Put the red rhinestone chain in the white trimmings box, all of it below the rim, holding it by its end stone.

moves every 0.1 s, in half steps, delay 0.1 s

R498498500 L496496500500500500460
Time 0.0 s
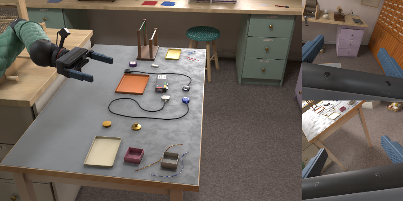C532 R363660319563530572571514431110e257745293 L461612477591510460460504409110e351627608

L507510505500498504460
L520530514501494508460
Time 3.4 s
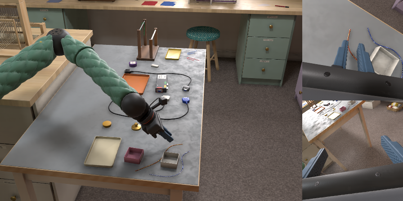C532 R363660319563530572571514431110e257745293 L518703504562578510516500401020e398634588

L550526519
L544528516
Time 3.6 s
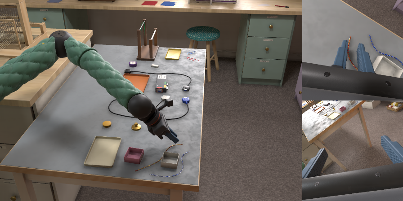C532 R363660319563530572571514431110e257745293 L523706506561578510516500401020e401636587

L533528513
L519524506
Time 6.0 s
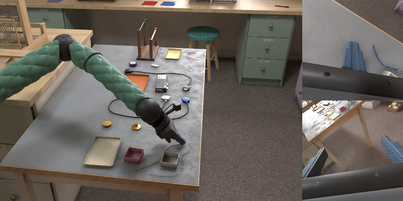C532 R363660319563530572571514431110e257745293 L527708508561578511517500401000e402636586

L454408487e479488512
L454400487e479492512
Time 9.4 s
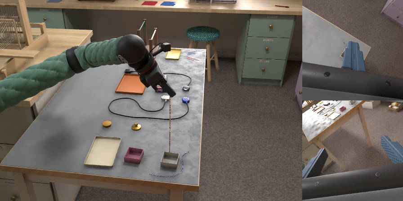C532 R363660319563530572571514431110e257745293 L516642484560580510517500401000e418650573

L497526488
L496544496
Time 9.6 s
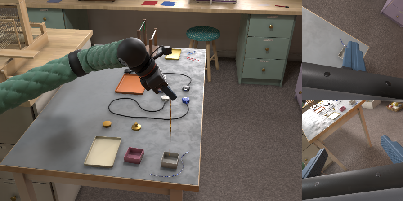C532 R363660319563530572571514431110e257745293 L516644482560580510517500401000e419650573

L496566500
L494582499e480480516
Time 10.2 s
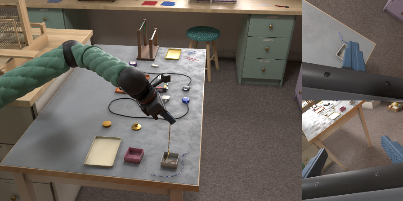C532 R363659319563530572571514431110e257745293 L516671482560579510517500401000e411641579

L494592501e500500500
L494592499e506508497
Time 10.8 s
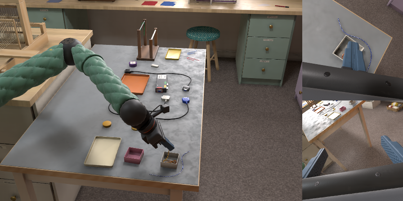C532 R363660319563530572571514431110e257745293 L515700482560579510517500401000e410640580

L496546500
L496532500
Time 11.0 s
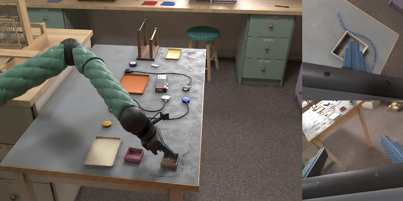C532 R363660319563530572571514431110e256745293 L515705482560579510517500401000e411641579

L498514500
hold
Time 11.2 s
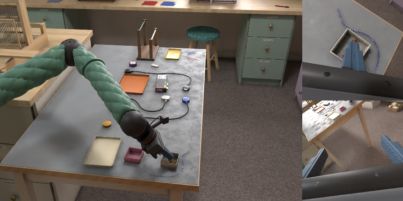C532 R363660319563530572571514431110e256745293 L515708482560579510517500401000e411641579

hold
hold
L496496500500500500514
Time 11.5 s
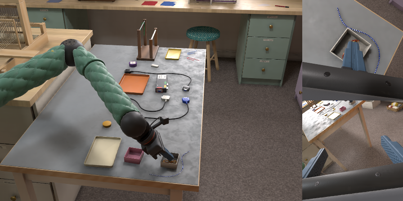C532 R363660319563530572571514431110e256745293 L515708482560580510517500401000e411641579

hold
L498496500
hold
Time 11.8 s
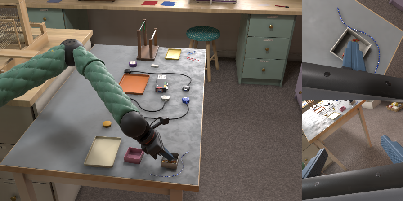C532 R363660319563530572571514431110e256745293 L514708482560580510517500401014e411641579

hold
hold
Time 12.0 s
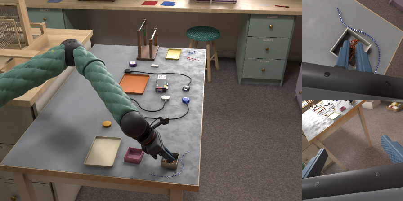C532 R363660319563530572571514431110e257745293 L515708482560580510517500401014e411641579

L494484499
L490464497
L481440496
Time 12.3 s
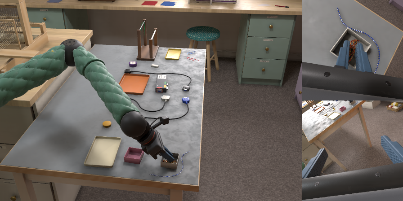C532 R363660319563530572571514431110e257745293 L514706482560580510517500401014e411640579

L471422495
L461416494
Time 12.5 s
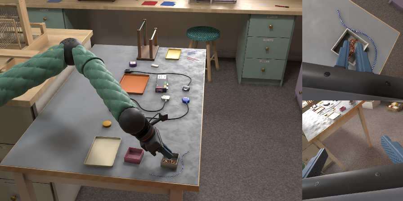C532 R363660319563530572571514431110e256745293 L512700481560580510517500401014e409638580

L455418493
L455428491
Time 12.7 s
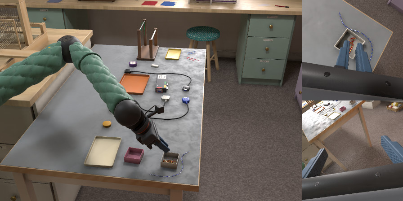C532 R363659319563530572571514431110e256745293 L508692481560579510517500401014e407636582

L457438492e494502505
L469462493
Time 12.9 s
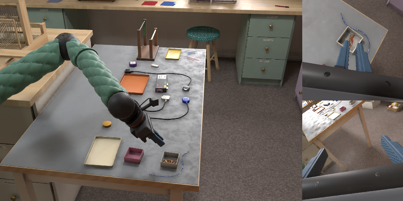C532 R363660319563530572571514431110e257745293 L504685480560579510517500401014e405635583

L486480497
hold
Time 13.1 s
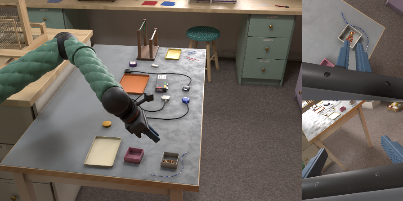C532 R363660319563530572571514431110e257745293 L501681479560579510517500401014e405635583

hold
hold
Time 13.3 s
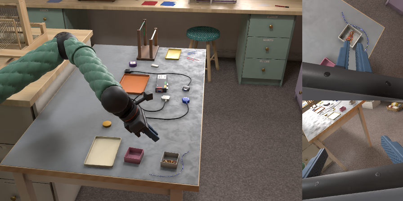C532 R363660319563530572571514431110e257745293 L501681479560580510517500401014e405635583

hold
hold
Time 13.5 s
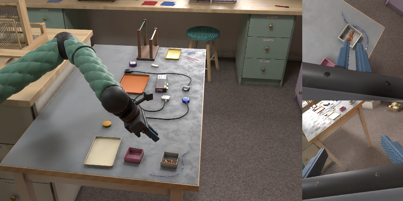C532 R363660319563530572571514431110e257745293 L501681479560580510517500401014e405635583

hold
hold
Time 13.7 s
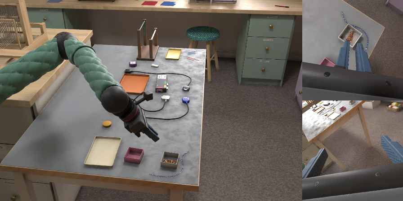C532 R363660319563530572571514431110e257745293 L501681479560580510517500401014e405635583

hold
hold
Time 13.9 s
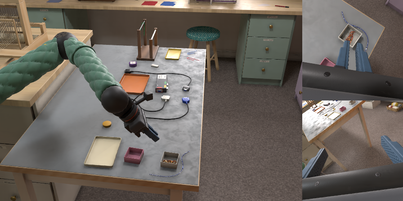C532 R363660319563530572571514431110e257745293 L501681479560580510517500401014e405635583

done
